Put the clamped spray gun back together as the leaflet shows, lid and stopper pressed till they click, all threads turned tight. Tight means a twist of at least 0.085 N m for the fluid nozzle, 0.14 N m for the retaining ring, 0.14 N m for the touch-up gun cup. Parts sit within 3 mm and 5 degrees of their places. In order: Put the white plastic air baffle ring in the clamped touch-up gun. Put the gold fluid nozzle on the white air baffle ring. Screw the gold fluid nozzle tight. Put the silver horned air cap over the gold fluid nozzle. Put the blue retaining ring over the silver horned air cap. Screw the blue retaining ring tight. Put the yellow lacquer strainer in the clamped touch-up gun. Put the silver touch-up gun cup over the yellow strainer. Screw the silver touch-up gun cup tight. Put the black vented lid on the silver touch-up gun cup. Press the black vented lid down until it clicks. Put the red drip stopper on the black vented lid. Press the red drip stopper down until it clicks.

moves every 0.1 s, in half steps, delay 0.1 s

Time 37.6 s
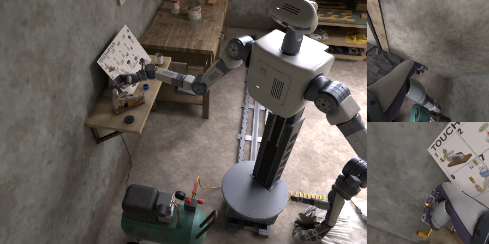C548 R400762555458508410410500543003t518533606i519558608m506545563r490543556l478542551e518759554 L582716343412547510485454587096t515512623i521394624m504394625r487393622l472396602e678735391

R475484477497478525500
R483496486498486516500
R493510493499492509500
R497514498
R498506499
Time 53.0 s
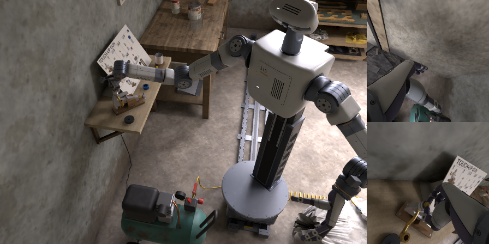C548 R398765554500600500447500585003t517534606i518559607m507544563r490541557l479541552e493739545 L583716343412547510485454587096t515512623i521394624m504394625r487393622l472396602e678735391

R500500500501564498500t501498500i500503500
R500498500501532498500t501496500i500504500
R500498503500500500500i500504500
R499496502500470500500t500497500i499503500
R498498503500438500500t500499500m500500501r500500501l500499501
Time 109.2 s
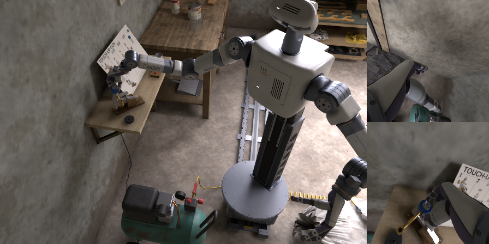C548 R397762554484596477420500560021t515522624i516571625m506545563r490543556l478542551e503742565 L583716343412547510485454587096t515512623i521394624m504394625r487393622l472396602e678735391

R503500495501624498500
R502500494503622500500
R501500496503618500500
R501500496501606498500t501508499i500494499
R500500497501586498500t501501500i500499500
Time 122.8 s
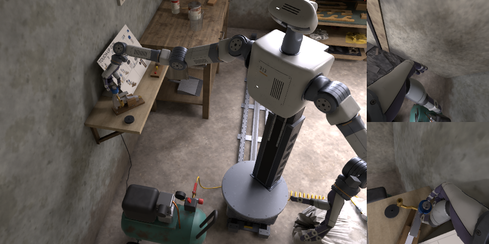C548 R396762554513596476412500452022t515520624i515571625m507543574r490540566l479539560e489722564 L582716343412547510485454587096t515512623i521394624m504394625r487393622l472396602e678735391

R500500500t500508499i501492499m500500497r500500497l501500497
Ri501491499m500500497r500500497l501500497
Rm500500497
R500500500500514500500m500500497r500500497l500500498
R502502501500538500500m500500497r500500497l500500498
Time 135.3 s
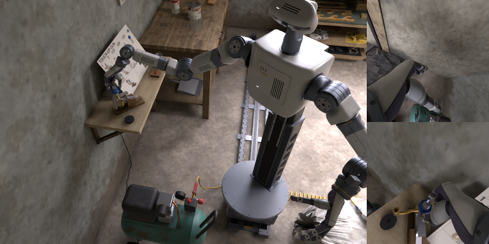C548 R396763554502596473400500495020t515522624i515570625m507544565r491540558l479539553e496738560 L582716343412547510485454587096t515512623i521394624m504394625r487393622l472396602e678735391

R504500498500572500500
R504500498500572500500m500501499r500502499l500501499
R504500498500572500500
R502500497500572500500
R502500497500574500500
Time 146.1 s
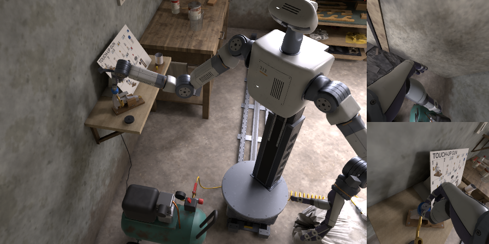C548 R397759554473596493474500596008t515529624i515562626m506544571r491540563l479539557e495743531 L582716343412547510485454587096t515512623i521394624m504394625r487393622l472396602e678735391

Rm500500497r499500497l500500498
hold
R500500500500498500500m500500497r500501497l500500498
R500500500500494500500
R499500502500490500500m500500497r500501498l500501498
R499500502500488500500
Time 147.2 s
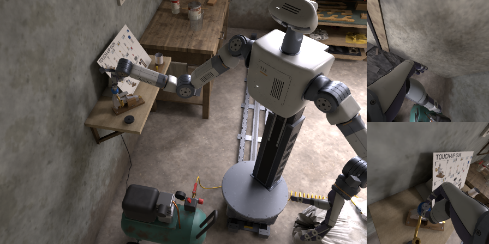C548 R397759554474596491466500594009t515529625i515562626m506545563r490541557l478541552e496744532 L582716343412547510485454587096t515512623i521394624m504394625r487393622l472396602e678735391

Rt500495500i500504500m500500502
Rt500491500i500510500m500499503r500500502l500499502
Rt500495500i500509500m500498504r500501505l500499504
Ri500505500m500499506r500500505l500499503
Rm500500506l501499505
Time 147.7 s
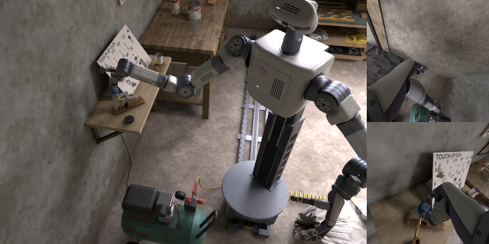C548 R397759554474596491466500594021t515521625i515571626m506543566r490541559l478540553e496744532 L582716343412547510485454587096t515512623i521394624m504394625r487393622l472396602e678735391

Rt500501500m500501506r500500502
Rm500500502r500500502l501500504
Rm500500502r500500502l500500502
Rm500501501r500500502
Rr500500502
Rr500500502
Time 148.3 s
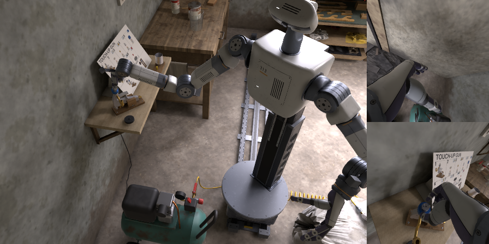C548 R397759554474596491466500594021t515522625i516572626m506544574r490540565l478539559e496744532 L582716343412547510485454587096t515512623i521394624m504394625r487393622l472396602e678735391

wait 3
Rt500506500i500493500
hold
Rt500506500i500493500
Rt500505500i500493500
Rt500505500i500493500
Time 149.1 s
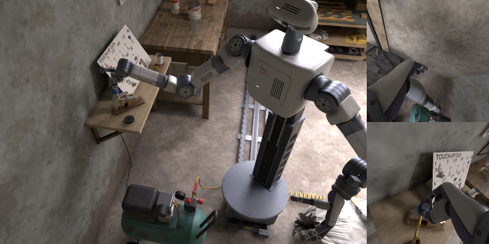C548 R397759554474596491466500594011t515528625i516565626m506544574r490540566l478539559e496744532 L582716343412547510485454587096t515512623i521394624m504394625r487393622l472396602e678735391

Rt500500499i501492499
Rt500504499i501494498
Rt500509497i501491496m500500497r500500497l501501498
Rt501512497i501492497
Rt501512497m500500497r500500497l501500497
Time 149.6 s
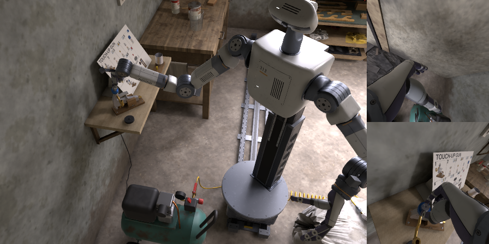C548 R397759554474596491466500594009t515528625i516561625m506544573r490540565l479539558e496744532 L582716343412547510485454587096t515512623i521394624m504394625r487393622l472396602e678735391

Ri501491498m500500497r500500497l500500498
Rt501510498m500500497r500500497l500500498
Rm500500497r500500497l500500498
hold
R500498500500498500500m500500497r500501497l500501498
R499498502500492500500
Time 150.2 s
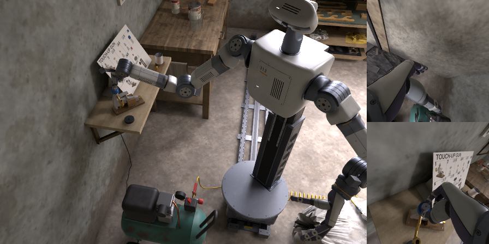C548 R397759554474596491466500594009t515529625i515561626m507544568r490540560l479540555e496744532 L582716343412547510485454587096t515512623i521394624m504394625r487393622l472396602e678735391

R499500502500488500500m500500497r500501497l500501498
R499500502500486500500
R502498501500490500500m500500497r500501498l500501498
R502498501
Rt501504499i501496499m500500499
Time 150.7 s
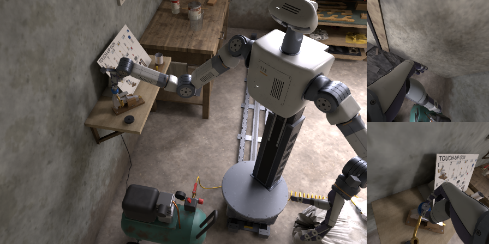C548 R397759554475596489459500591009t515529625i515561626m507544564r490541557l478541552e497745534 L582716343412547510485454587096t515512623i521394624m504394625r487393622l472396602e678735391

Rt500499500i500501500m500500502r500499501l500499501
Rt500498500i500502500m500500502
Rt500496500i499504500
Rt500491499i499511499m500500502r500499502l500500502
Rt500493499i499509499r500500504l500500503
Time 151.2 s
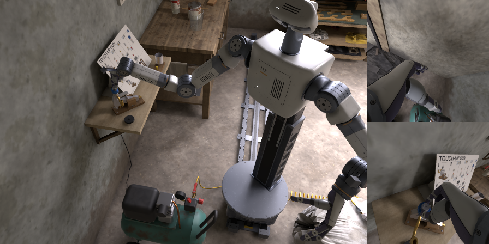C548 R397759554475596489458500591012t515527625i515564626m507544565r490541557l478541552e497745534 L582716343412547510485454587096t515512623i521394624m504394625r487393622l472396602e678735391

Rt500497500m500498505r500499503l501499503
Ri500501500m499499507r500500506l501498504
hold
Rm500500502l501499503
Rt500501500m500501502r499500502
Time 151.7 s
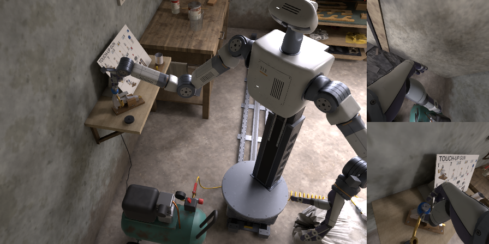C548 R397759554475596489458500591022t515521624i515573625m506543572r491540564l479539557e497745534 L582716343412547510485454587096t515512623i521394624m504394625r487393622l472396602e678735391

hold
Rl500500501
R500496500m500500501r500500501
R500480500
R502462504t500501500i500497500
R509448519502502497500t501505499i501494499r500500499l500501500
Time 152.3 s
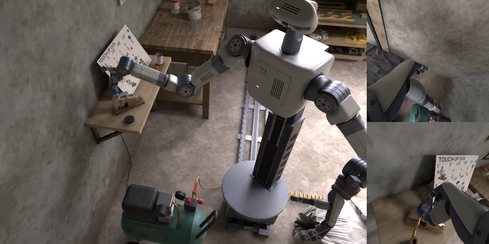C548 R397757554475596488458500591021t515522624i515572625m506543574r490540566l479538559e497745534 L582716343412547510485454587096t515512623i521394624m504394625r487393622l472396602e678735391

R519448538504502491500t500504500i500495500r500501500
R531462564506502485500t501506499i501495499r500500499
R539484580507504480500t500499500i500501500r500500501
R544514590508504479500t500505499i500495499m500500499r500500499
R544534590507504480500t500498500i500501500m500500501r500500501
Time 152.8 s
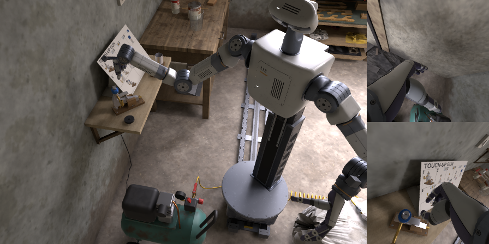C548 R404748567485599493461500592014t515527624i516567625m506543574r490540566l478539559e494741539 L582716343412547510485454587096t515512623i521394624m504394625r487393622l472396602e678735391

R545546591507504480500t500505499i500496499m500500499r500500499
R545546591508506479500t500509498i501492498m500500497r500500497l500500497
R547544593508506479500t500502500i500498500m500501500r500500499l501500500
R547546593508506479500t500505499i500495499m500500499r500500499l501500499
R547546593508504479500t500493502i499507502m500500502r500500502l500500502
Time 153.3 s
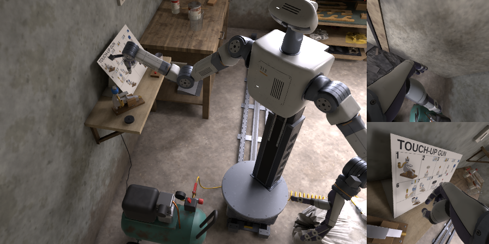C548 R415759590502600499464501593005t515533623i516562624m506544572r490540564l479539558e498743550 L582716343412547510485454587096t515512623i521394624m504394625r487393622l472396602e678735391

R545546591508504479500m500500502
R544544593510504480500
R545546591508504481500
R547546593508504481500e520494551
R545546591507506480500
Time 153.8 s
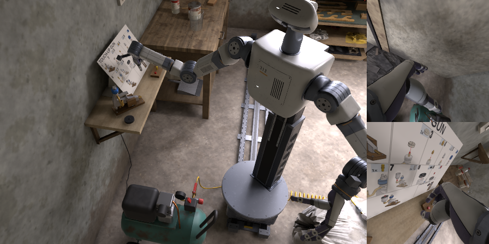C548 R427770612519598505468501595014t515527624i515567625m506544575r490540566l478539559e503744561 L582716343412547510485454587096t515512623i521394624m504394625r487393622l472396602e678735391

R545544591508506479500
R545546589508504479500
R544544586508504481500
R541540581507504483500
R531530564507502487500
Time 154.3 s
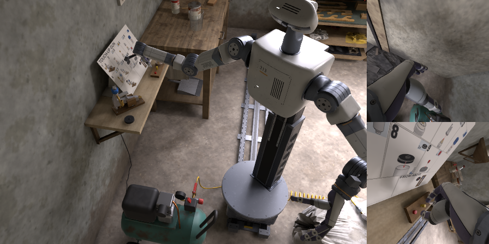C548 R439781634535593510472501596014t515527624i515567625m506544575r490540566l478539559e505740572 L582716343412547510485454587096t515512623i521394624m504394625r487393622l472396602e678735391

R521522542504502491500
R510510520
R503504507
hold
hold
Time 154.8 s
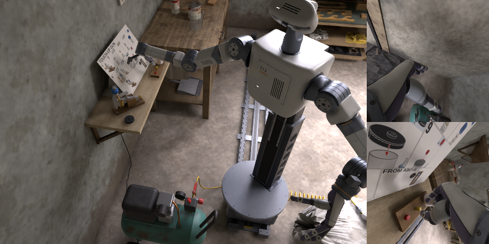C548 R443784642540591511473500596014t515527624i515567625m506544575r490540566l478539559e505736576 L582716343412547510485454587096t515512623i521394624m504394625r487393622l472396602e678735391

R500502500
R509516501
R515532503
R519538504501500498500
R515534506
R512530504
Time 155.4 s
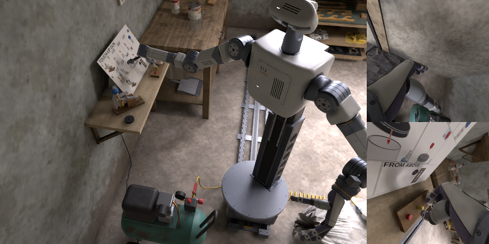C548 R445789642541591511473500596014t515527624i515567625m506544575r490540566l478539559e506738576 L582716343412547510485454587096t515512623i521394624m504394625r487393622l472396602e678735391

R509524501
R506516502
hold
hold
Rt500506500i500495500
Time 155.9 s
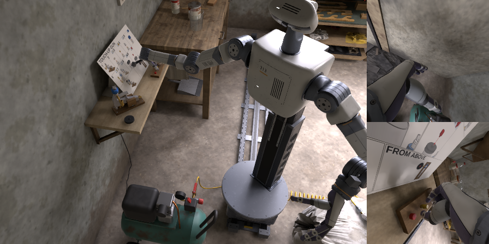C548 R447794643541590512473500596014t515527624i515567625m506544575r490540566l478539559e508739576 L582716343412547510485454587096t515512623i521394624m504394625r487393622l472396602e678735391

hold
Ri500495500
Rt500505500i501494500
Rt500504500i501495500
Rt500504500i501494500
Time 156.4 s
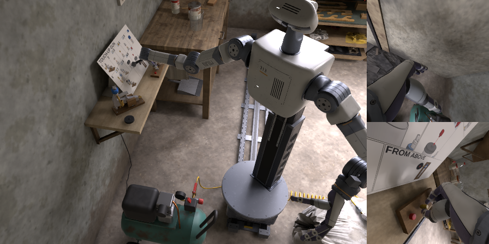C548 R447794643541590512473500596005t515533624i516562626m506544575r490540566l478539559e508739576 L582716343412547510485454587096t515512623i521394624m504394625r487393622l472396602e678735391

Ri500496500
Rt500504498i500495498m500500499
Rt501509497i501492497m500500497r500500498l501500498
Rt501512496i502489496r500500497
Rm500500497l501501497
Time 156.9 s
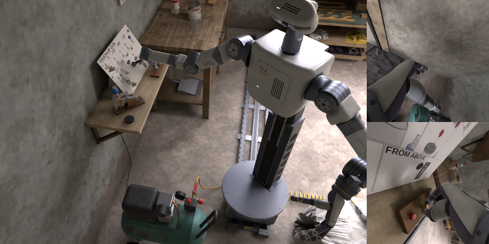C548 R447794643541590512473500596001t515535624i516557625m506544574r490540565l478539559e508739576 L582716343412547510485454587096t515512623i521394624m504394625r487393622l472396602e678735391

Rt501512496m500500497r500500497
Rm500500497r500500497l501500498
Rm500500497l500500498
Rm500500497r500500497l500500498
hold
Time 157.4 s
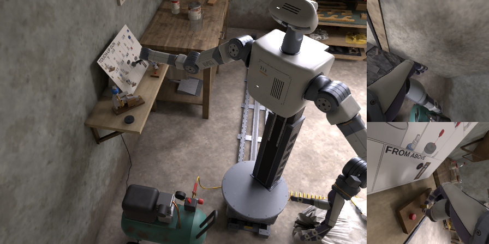C548 R447794643541590512473500596000t515536624i516557626m507544568r490540561l479540555e508739576 L582716343412547510485454587096t515512623i521394624m504394625r487393622l472396602e678735391

R500492500t502511497m500500497r500501497l500501498
R498478499
R497464490500496500500m500500497r500501498l500501498
R491460474500490500500
R484458450500482500500
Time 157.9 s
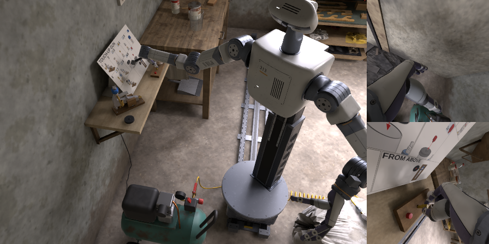C548 R446789642541590512472500596000t515536624i516557626m507544565r490541557l478541552e508740576 L582716343412547510485454587096t515512623i521394624m504394625r487393622l472396602e678735391

R473454424500472500500m500501498r499501499l500501499
R466448407502466501500
R463444400502464501500
R465442398500464500500
R465442398500462500500r500501499
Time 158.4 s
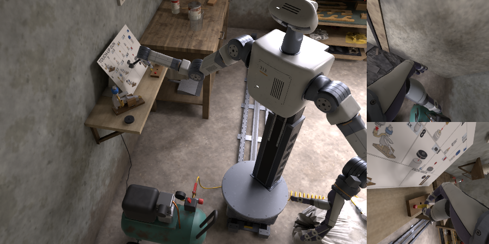C548 R439777623535591523449498586000t515536624i516557626m507545562r490542556l478542551e514748571 L582716343412547510485454587096t515512623i521394624m504394625r487393622l472396602e678735391

R465444398499462502500
R465444398499462502500
R463446397500462500500
R465448398500464500500
R464458396500464500500e483498483
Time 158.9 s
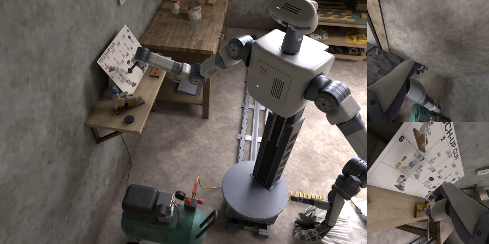C548 R430764598526591534424497565000t515536624i516557626m507545562r490543556l478542551e513751565 L582716343412547510485454587096t515512623i521394624m504394625r487393622l472396602e678735391

R462470392500462500500e484498481
R462486389502462501500
R460494388500462503500
R461500386499462502500t503511496
R460500388500462500500
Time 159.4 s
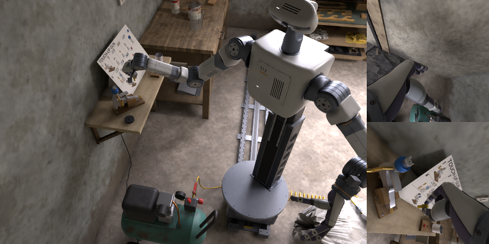C548 R420758572513590541408496538000t515536624i516557626m507545562r490543556l478542551e509751559 L582716343412547510485454587096t515512623i521394624m504394625r487393622l472396602e678735391

R460502388500464500500
R458502386499464502500
R462502392499464502500
R466500400500466503500
R473506421502472501500
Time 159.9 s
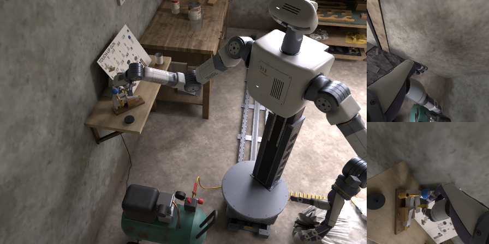C548 R410758545500590543400496509000t516536624i516557626m507545562r490543556l478542551e505750550 L582716343412547510485454587096t515512623i521394624m504394625r487393622l472396602e678735391

R482514453500484500500
R492518480
R499512494499498502500
hold
hold
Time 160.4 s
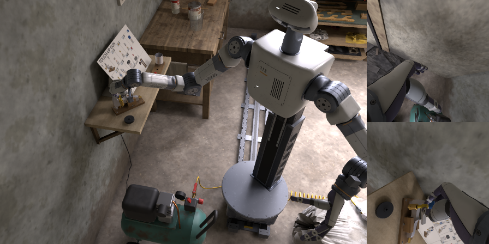C548 R407761536495590544400495499000t516536624i516557626m507545562r490543556l478542551e503750545 L582716343412547510485454587096t515512623i521394624m504394625r487393622l472396602e678735391

hold
hold
R499502502498500503500
R499502502498500506500
R500506500498500506500
R500508500499500504500
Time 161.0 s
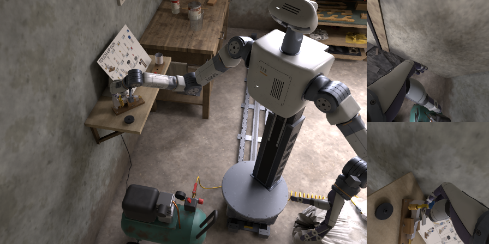C548 R407761536492590543400492499000t516536624i516557626m507545562r490543556l478542551e504751546 L582716343412547510485454587096t515512623i521394624m504394625r487393622l472396602e678735391

R500510500
R500510500
R500512500
R500514500
R500514500
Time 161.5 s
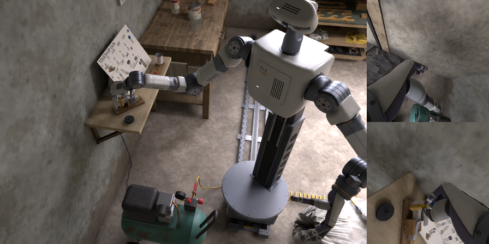C548 R407764536491590542400491499000t516536624i516557626m507545562r490543556l478542551e506752546 L582716343412547510485454587096t515512623i521394624m504394625r487393622l472396602e678735391

R500514500
R500512500
R500510500
R500506500
hold
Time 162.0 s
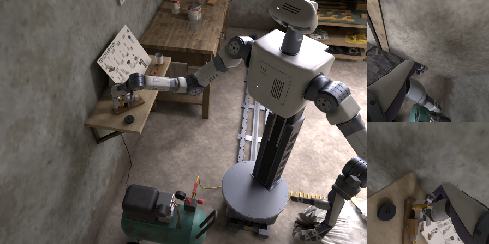C548 R407766536491590542400491499000t516536624i516557626m507545562r490543556l478542551e507753546 L582716343412547510485454587096t515512623i521394624m504394625r487393622l472396602e678735391

R500500500
hold
hold
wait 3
Rt502508498i501491497
Rt500503499i500497499
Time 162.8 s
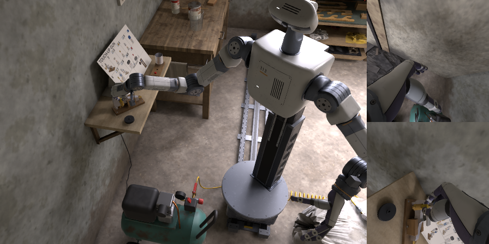C548 R407766536491590542400491499000t516536624i516558626m507545562r490543556l478542551e507753546 L582716343412547510485454587096t515512623i521394624m504394625r487393622l472396602e678735391

Rt500499500i500501500
Rt500497500i500503500
Rt501495500i500505500
Rt500493500i499508500m500499505r500500503l501498503
Rt500495500i499505500m500499504r500499504l501497504
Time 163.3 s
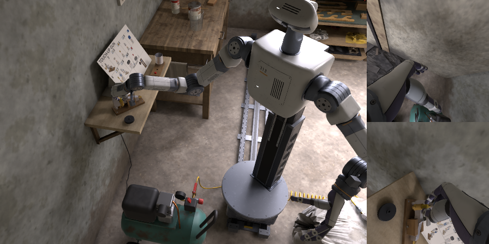C548 R407766536491590542400491499006t516532624i516561626m507545562r490543556l478542551e507753546 L582716343412547510485454587096t515512623i521394624m504394625r487393622l472396602e678735391

Rm500499508r500498507l500498504
Rm500500505r500499504l501498503
Rr500500504l501498503
Rm499500502r500500502l501499503
Rm499500502r500500502
Rr500500502
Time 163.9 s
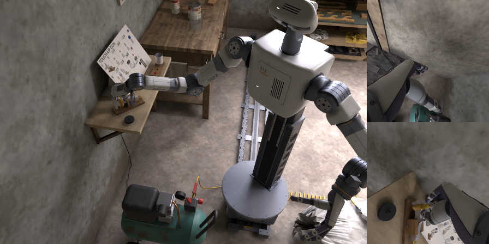C548 R407766536491590542400491499012t515528624i515566626m506544571r490541564l479538558e507753546 L582716343412547510485454587096t515512623i521394624m504394625r487393622l472396602e678735391

Rm500500502l500501501
R500490500m500500502
R500472500r500499501
R510460514499500502500t500488500i500512499l500500501
R525462540496500499500t500479500i500521499m500500501
R544474569494500498500i500519500
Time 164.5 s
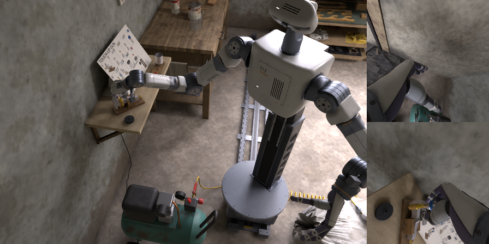C548 R408761538491590542400490499019t515523624i515571625m506544574r490540566l478539559e506752547 L582716343412547510485454587096t515512623i521394624m504394625r487393622l472396602e678735391

R555478588490500497500
R561484597490498497500
R563482601490500497500i500501500
R564484600490500497500
R562484599490500497500
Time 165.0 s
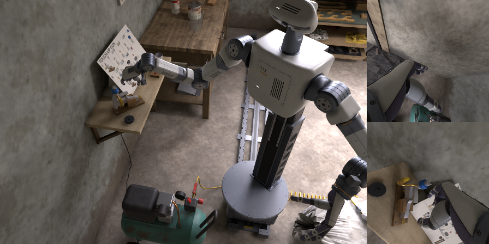C548 R422756559492594534400492499043t515507624i515586626m506544574r490540566l478539560e516755561 L582716343412547510486454587096t515512623i521394624m504394625r487393622l472396602e678735391

R563484601490500497500
R561484600491500496500
R559486599489500495500
R557490600489500495500
R547500603490500497500
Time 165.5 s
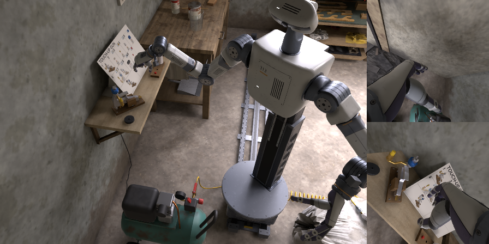C548 R437753583494597525400494499043t515507624i515587625m506544574r490540566l478539560e527757571 L582716343412547510485454587096t515512623i521394624m504394625r487393622l472396602e678735391

R536512607490500497500
R524522611490500497500
R517528613490500497500
R513534613490498497500
R513536613490498497500
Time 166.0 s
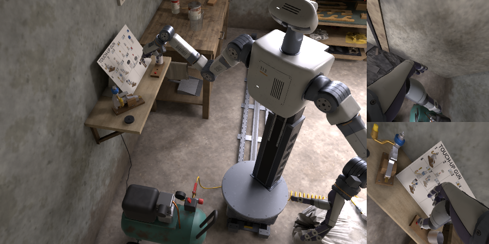C548 R444757609496599516400496499043t515507624i515587625m506544574r490540566l478539560e532755578 L582716343412547510485454587096t515512623i521394624m504394625r487393622l472396602e678735391

R512534614491500499500
R513534613491500499500
R513534613492500497500
R515534614491500496500
R513534613490500497500
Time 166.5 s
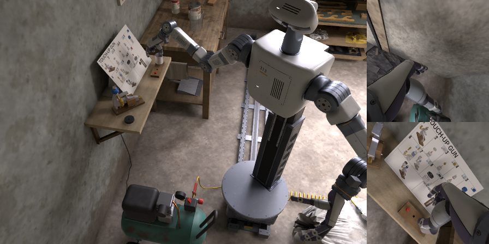C548 R448765636498600507400498498043t515507624i515587625m506544574r490540566l478539560e531748587 L582716343412547510486454587096t515512623i521394624m504394625r487393622l472396602e678735391

R512532607491500499500
R511528591494500498500
R507520569496500499500
R505512541
R502504518
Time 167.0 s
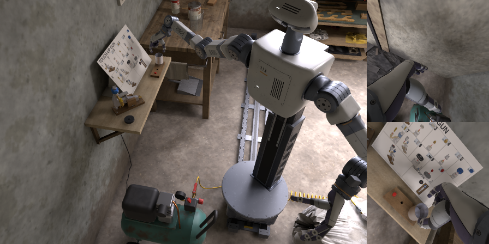C548 R450772658499600500400499498043t515507624i515587625m506544574r490540566l478539560e525731598 L582716343412547510486454587096t515512623i521394624m504394625r487393622l472396602e678735391

hold
hold
hold
R500520500
R500536500498500499500
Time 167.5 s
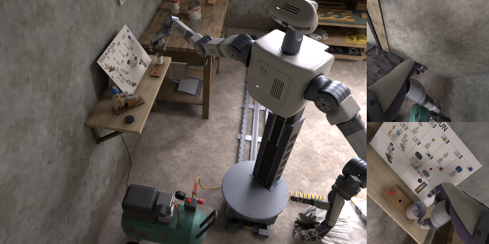C548 R450772659499600500400499498043t515507624i515587625m506544574r490540566l478539560e524728599 L582716343412547510485454587096t515512623i521394624m504394625r487393622l472396602e678735391

R501546498
R500538500
R500532500
R502526501
R500516500
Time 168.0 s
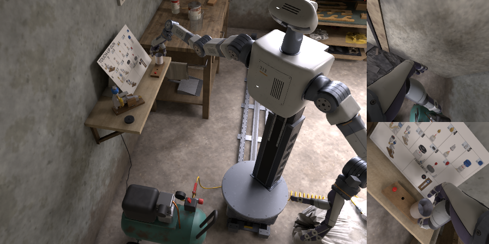C548 R450781659500600499400500498043t515507624i515587625m506544574r490540566l478539560e523728598 L582716343412547510485454587096t515512623i521394624m504394625r487393622l472396602e678735391

hold
R500500500
Rt500506500i500495500
hold
Ri500495500
Rt500504500i500495500
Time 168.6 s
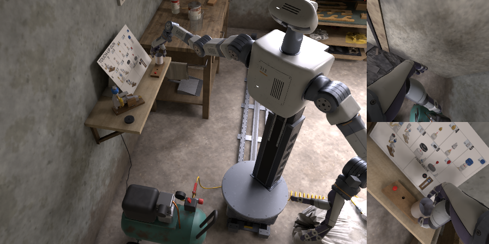C548 R450783659500600500400500498038t515511624i515583625m506544574r490540566l478539560e523728598 L582716343412547510485454587096t515512623i521394624m504394625r487393622l472396602e678735391

Rt500503500i500495500
Rt500503500i500495500
Rt500504500i500495500
Rt500502500i500497500
Rt501508499i501492499m500500498r500500498l501500498
Rt501513499i501487498m500500497r500500497
